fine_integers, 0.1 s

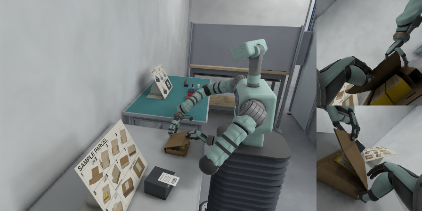R 450 -35 47, 13 40 -91, 28 86 42, 50, tips 13 8 105, 18 70 105, 4 71 105. L 338 52 81, 81 -14 -58, -58 -2 -81, 0, tips 14 -42 101, 17 -51 105, 2 -53 104. Base. Camera 261 1252 787, 20 -90 -38, -97 -23 2
45037,-3532,4666,4770,29647,6538,4990,1290,803,10472,1771,7043,10544,357,7063,10519,33811,5164,8120,-16478,17264,-9933,0,1377,-4226,10119,1734,-5094,10476,226,-5251,10421,0,0,0

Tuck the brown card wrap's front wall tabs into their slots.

44839,-3559,4507,4790,29657,6534,5020,1314,758,10473,1768,7062,10544,354,7027,10516,33724,5204,7785,-16523,17276,-9921,0,2176,-7018,8021,1655,-3171,9637,321,-4241,10006,6,0,-4
